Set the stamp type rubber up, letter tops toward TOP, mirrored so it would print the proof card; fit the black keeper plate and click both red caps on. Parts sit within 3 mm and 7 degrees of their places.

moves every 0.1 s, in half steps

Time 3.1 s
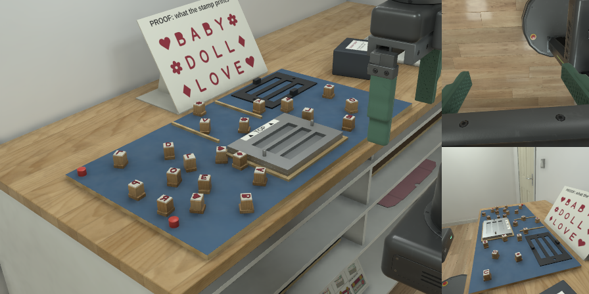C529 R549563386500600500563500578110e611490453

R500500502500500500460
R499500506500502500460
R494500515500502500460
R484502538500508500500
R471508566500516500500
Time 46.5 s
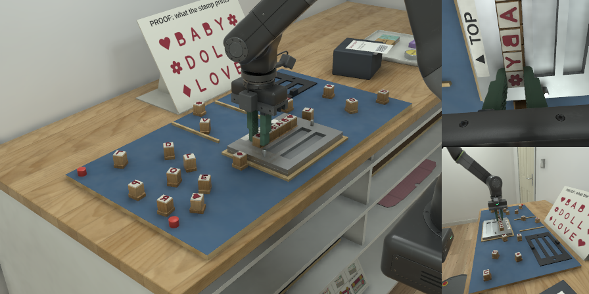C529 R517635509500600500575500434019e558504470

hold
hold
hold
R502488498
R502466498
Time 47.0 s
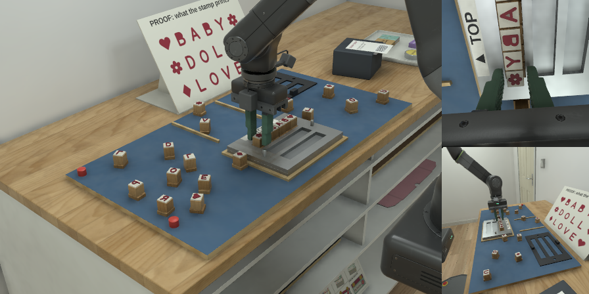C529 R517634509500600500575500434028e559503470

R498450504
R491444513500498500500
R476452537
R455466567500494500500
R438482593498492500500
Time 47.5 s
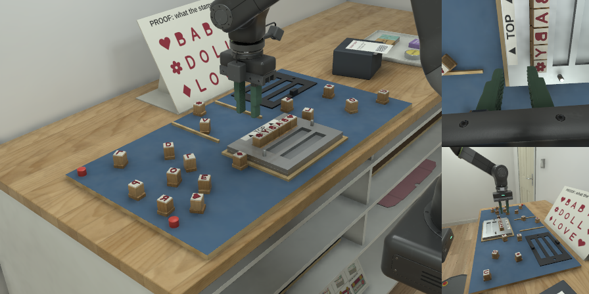C529 R512623517500600500576500435028e562502470

R426494609500492500500
R422502615500490500500
R422508615500490500500
R426510611502492500500
R431510602502492502500
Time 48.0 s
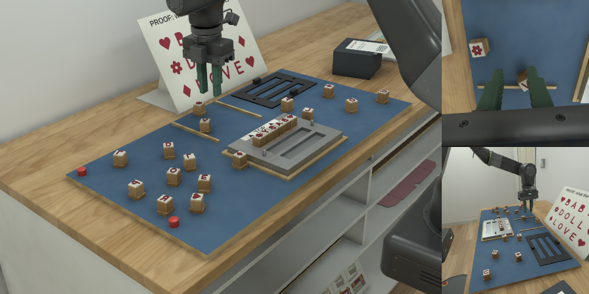C529 R491623547501600500581499442028e546519488

R446508578500492502500
R469504548
R486500522
hold
hold
hold
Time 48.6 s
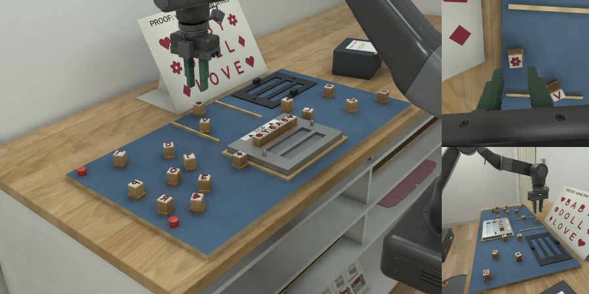C529 R483625560500600499583500445028e540529496

R502520498502500500500
R502542498
R500552498
R500548500
R502538498
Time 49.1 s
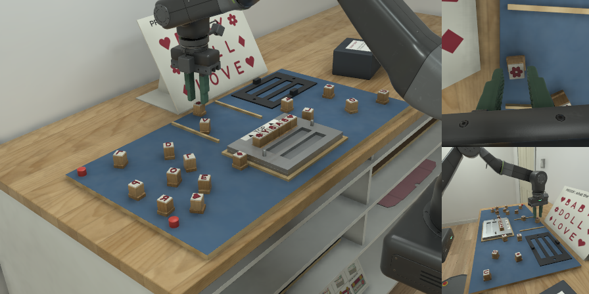C529 R483635560500600500583500445028e537533498

R504524498
R502512498
hold
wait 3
R502498500500500500472
hold
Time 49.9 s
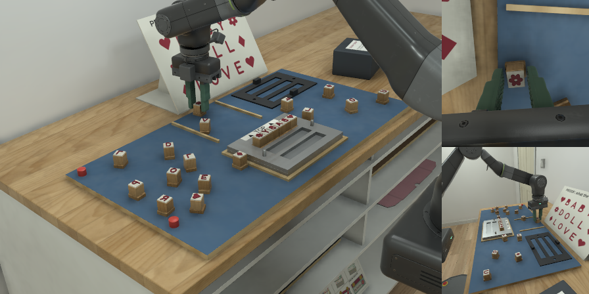C529 R483638559500600500583500445028e536534498

hold
hold
hold
hold
R502494498
R502472498
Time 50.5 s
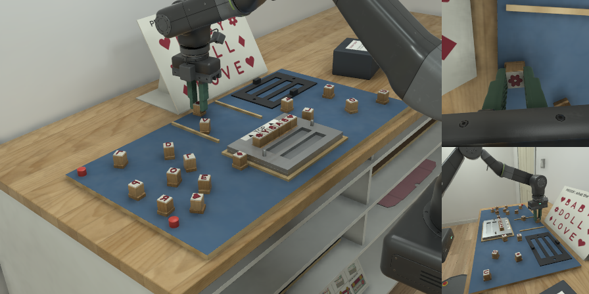C529 R483638559500600500583500445019e536534498

R502448498
R509434495
R523436485500502500500
R551450470500504500500
R579466453500506500500
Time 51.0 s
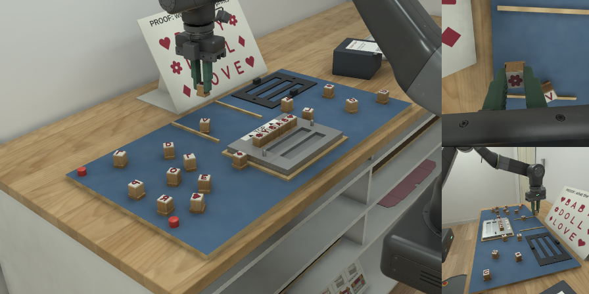C529 R488624556500600500583500444019e543524493

R600482441500506500500
R608492436500506500500
R611498433500508500500
R611502433498508498500
R611506433498508498500
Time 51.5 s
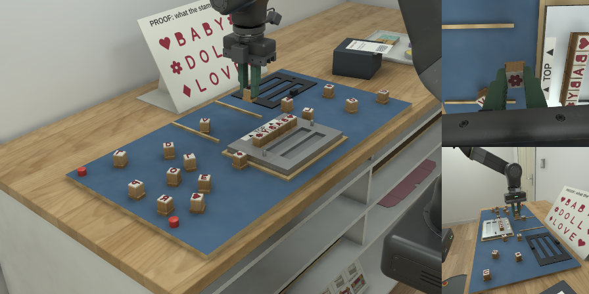C529 R516622540499600501579501438019e561506482

R609508433500508498500
R604510438500506500500
R591510446500506500500
R562506463
R534502478500502498500
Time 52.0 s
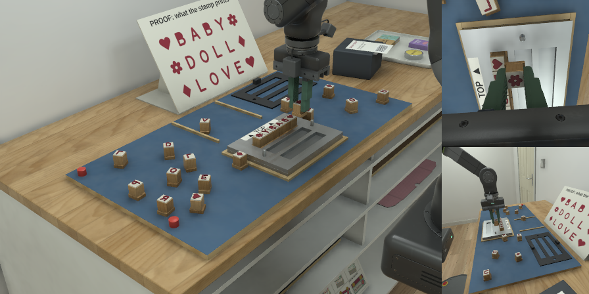C529 R540625526499600500575501434019e575498473

R513500492
R504500498
hold
hold
R502510500
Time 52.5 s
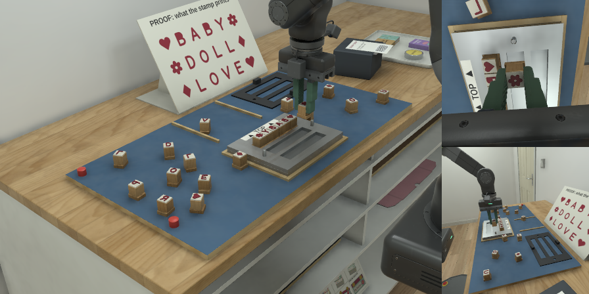C529 R542625524500600500575500434019e576497472

R502522500
R502530500
R500530498
R500528498
R500524500
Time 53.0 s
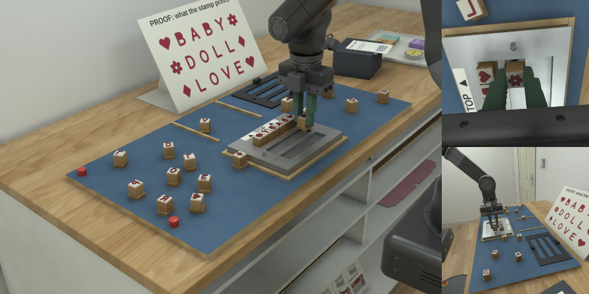C529 R542633524500600500575500434019e572500476

R502520500
R502516498
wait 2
R502502500
hold
R502502500500500500510
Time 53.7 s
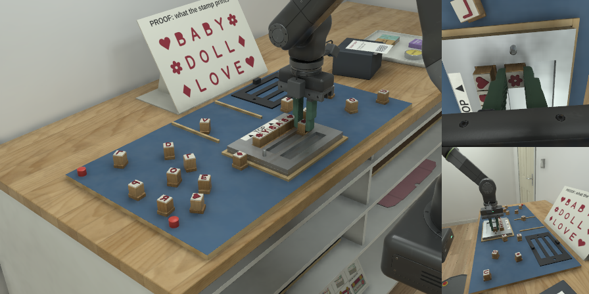C529 R542636524500600500575500434019e570501478

R502502500500500500509
hold
hold
R500494498
R500476498
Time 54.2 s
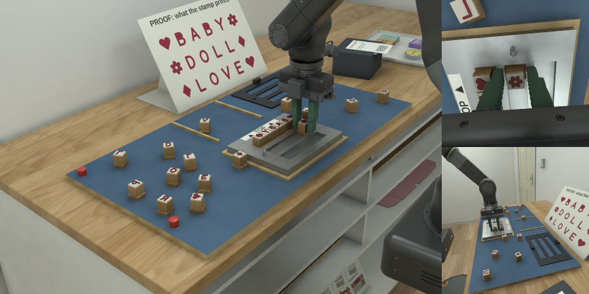C529 R542636524500600500575500434028e570501478

R500456498
R494446497500492500500
R479446494500480500500
R450458487500452500500
R421472481500424500500
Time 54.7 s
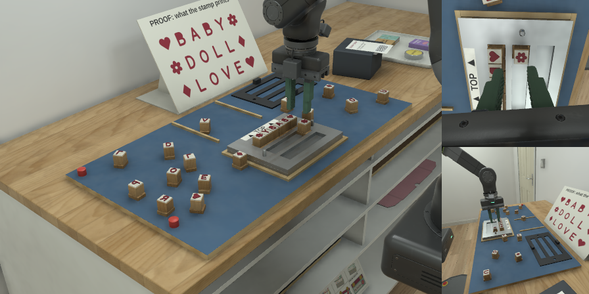C529 R537624523500600500585500448028e574498471

R399486477500404500500
R391496476500396500500
R386500474500392500500
R386500474498390500500
R386500474498390500500
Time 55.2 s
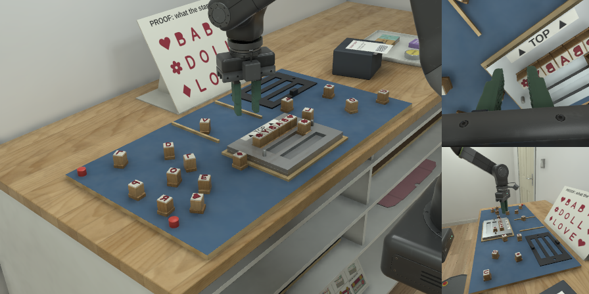C529 R511622517500600501595499530028e560503470

R388502474500392502500
R388504474500392502500
R390508474500392500500
R397510475500398500500
R409510480498410502500
